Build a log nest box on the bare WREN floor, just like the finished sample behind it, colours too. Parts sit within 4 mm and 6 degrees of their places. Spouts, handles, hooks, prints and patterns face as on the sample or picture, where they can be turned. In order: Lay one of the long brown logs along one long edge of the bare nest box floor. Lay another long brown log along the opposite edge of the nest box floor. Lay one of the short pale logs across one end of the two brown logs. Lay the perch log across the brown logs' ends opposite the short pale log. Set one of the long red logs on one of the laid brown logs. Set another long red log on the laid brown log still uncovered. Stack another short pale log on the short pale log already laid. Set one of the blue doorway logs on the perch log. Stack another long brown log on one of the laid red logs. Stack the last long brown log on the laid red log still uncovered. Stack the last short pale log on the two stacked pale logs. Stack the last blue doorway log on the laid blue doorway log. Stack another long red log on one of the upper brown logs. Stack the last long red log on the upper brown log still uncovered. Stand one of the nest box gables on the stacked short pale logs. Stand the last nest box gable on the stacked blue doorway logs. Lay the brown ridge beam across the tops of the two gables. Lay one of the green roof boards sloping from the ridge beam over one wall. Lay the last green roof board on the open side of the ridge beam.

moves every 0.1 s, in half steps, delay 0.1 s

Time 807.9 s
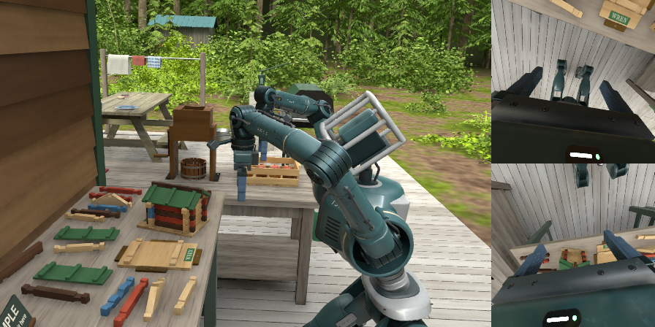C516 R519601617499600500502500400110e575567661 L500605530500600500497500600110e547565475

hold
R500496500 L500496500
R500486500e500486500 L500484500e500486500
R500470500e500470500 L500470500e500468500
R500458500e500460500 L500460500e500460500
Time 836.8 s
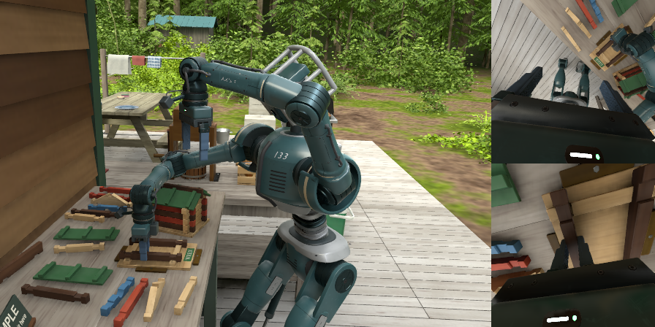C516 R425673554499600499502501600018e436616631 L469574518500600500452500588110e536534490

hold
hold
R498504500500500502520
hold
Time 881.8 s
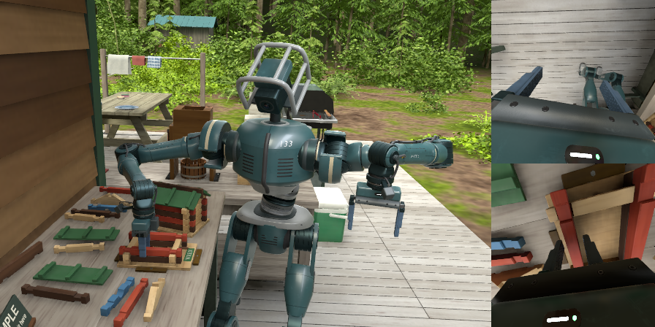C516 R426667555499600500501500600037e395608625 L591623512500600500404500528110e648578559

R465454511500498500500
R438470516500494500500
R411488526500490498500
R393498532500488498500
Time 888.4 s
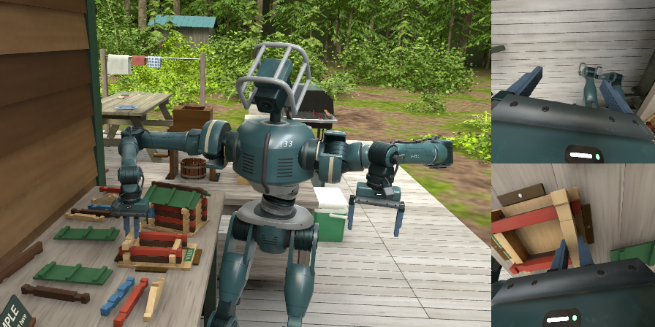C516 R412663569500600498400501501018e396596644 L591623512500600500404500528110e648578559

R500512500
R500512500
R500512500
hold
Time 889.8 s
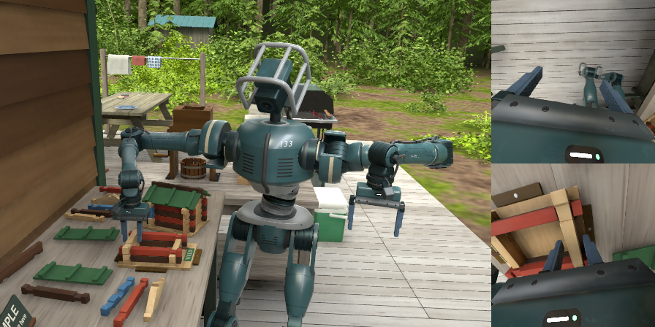C516 R412666569500600498400500501037e396597643 L591623512500600500404500528110e648578559

R502448488
R502452471
R503470447500504498500
R504488423502506498500
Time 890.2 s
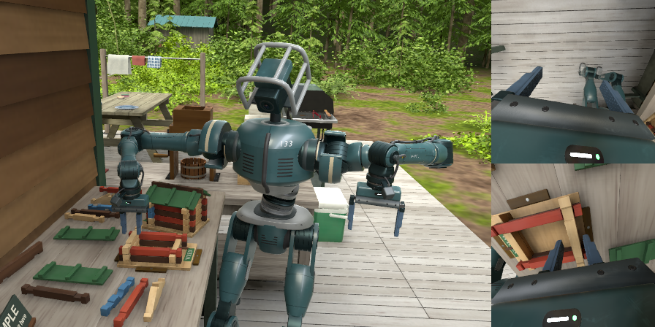C516 R412656566500600498400500501037e395597641 L591623512500600500404500528110e648578559

R506500402502508500500
R506506392500510502500
R508512390500510502500
R508520392500510500500e527526394
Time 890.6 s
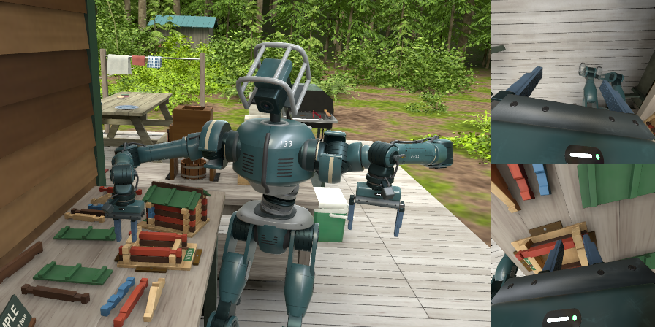C516 R413655546500600499400500507037e396609620 L591623512500600500404500528110e648578559

R506528392500510500500e535522397
R504530391500510500500e543518398
R506532394500510502500
R505532397500508502500
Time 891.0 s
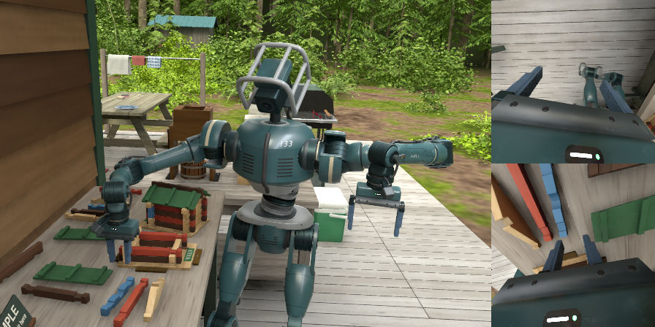C516 R415660522501600500401501515037e404615596 L591623512500600500404500528110e648578559

R503534413498506500500
R502540437
R499534464498502502500
R498518486
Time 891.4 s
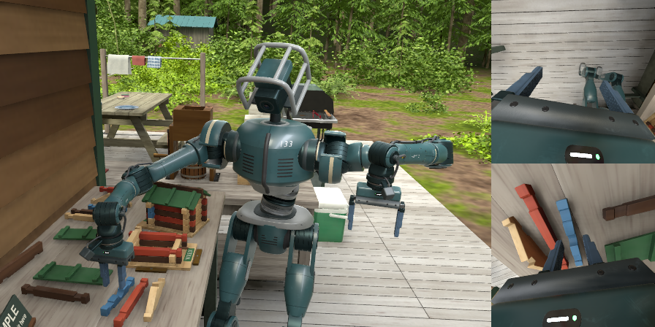C516 R417667503501600501402501520037e415616578 L591623512500600500404500528110e648578559

hold
hold
hold
R502516500500498500500
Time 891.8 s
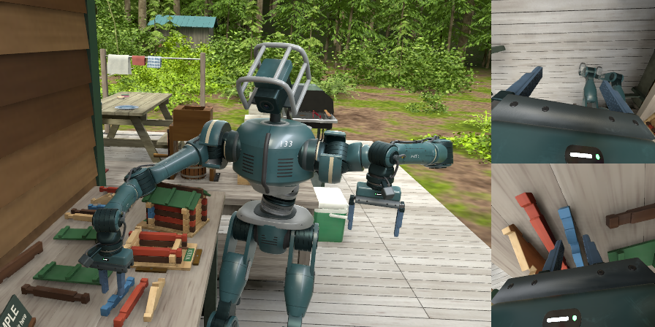C516 R417669501500600500402500520037e417616577 L591623512500600500404500528110e648578559

R504532499
R502538500
R500534500
R500520500
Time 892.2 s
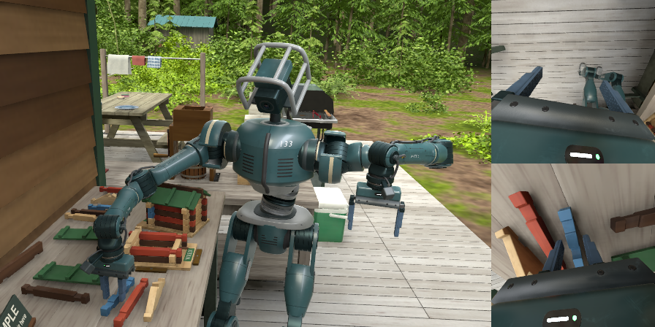C516 R417674501500600500402500519037e418618577 L591623512500600500404500528110e648578559

hold
hold
hold
R500500500500500500463
hold
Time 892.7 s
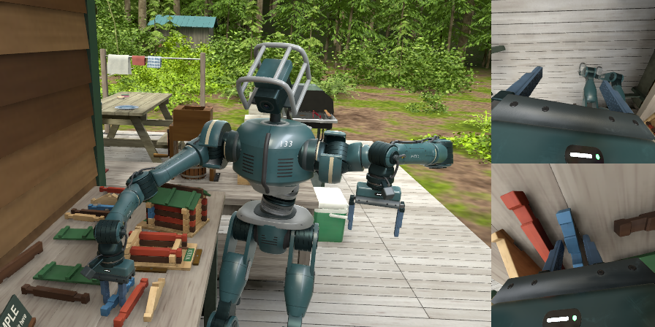C516 R417677501500600500402500519037e419619577 L591623512500600500404500528110e648578559

hold
hold
hold
hold
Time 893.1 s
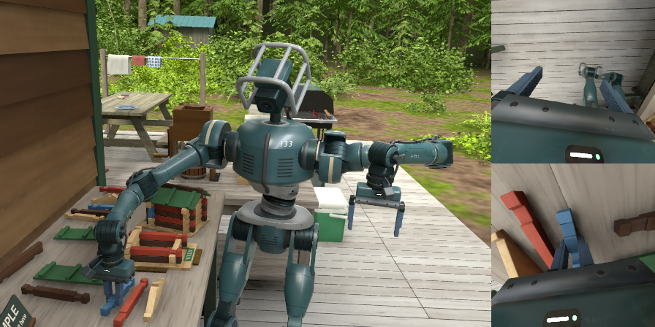C516 R417677501500600500402500519019e419619577 L591623512500600500404500528110e648578559

R500486500
R500464500
R503444510
R511438523
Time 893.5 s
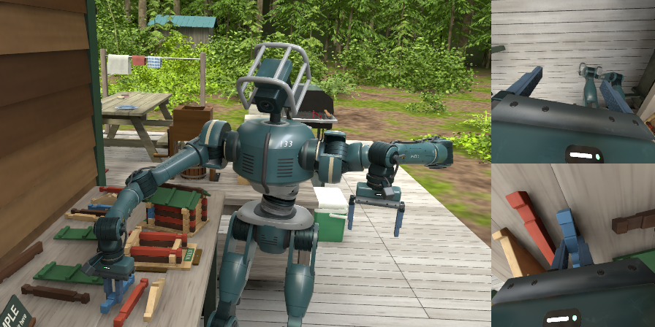C516 R417673501500600500402500519018e418618577 L591623512500600500404500528110e648578559

R524442543
R537450566
R545460583502498500500
R548468593502496498500
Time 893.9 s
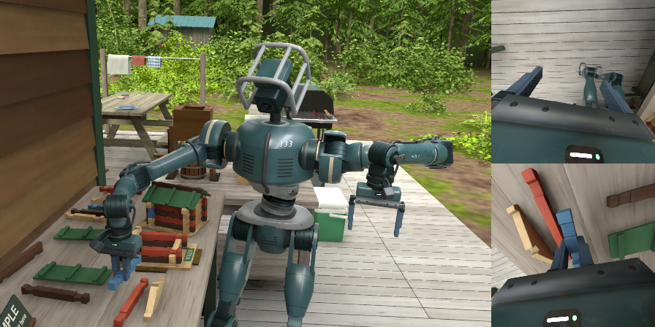C516 R422661510500600500402500519018e410615585 L591623512500600501404500528110e648578559

R551478596502492498500
R551488598502488500500
R553494600502488500500
R553496600502488498500
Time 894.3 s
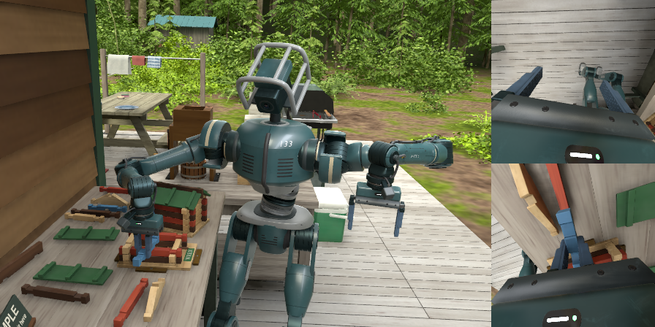C516 R433656531499600499401499513018e402615600 L591623512500600501404500528110e648578559

R551498596502488498500
R550500592502488500500
R543508579502490500500
R530522559
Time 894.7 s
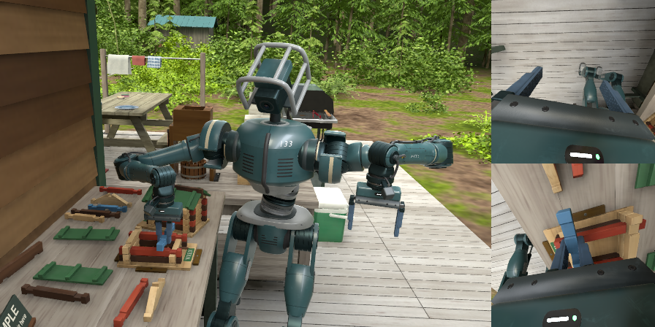C516 R444655553499600499400499504018e398614613 L591623512500600501404500528110e648578559

R519522534
R508512513
R502504502500498500500
hold
